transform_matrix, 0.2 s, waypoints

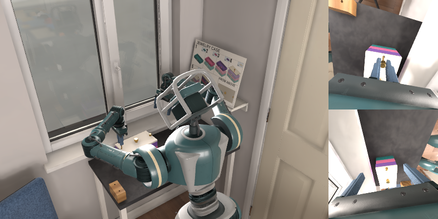R 574 -185 264, -5 27 -96, -98 -18 0, 110. L 535 129 175, 0 1 -100, 100 2 0, 15. Base. Camera -782 658 1240, 72 -46 -52, -55 -84 -2
right matrix: 0.170 -0.984 -0.050 0.574 -0.948 -0.177 0.266 -0.185 -0.270 0.002 -0.963 0.264; gripper: 0.110
left matrix: -0.022 1.000 0.002 0.535 1.000 0.021 0.012 0.129 0.012 0.002 -1.000 0.175; gripper: 0.015
base: 0.000 0.000 0.000

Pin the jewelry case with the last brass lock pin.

right matrix: 0.169 -0.984 -0.050 0.574 -0.948 -0.177 0.266 -0.185 -0.271 0.002 -0.963 0.264
left matrix: -0.022 1.000 0.003 0.535 1.000 0.021 0.012 0.130 0.012 0.003 -1.000 0.169; gripper: 0.000
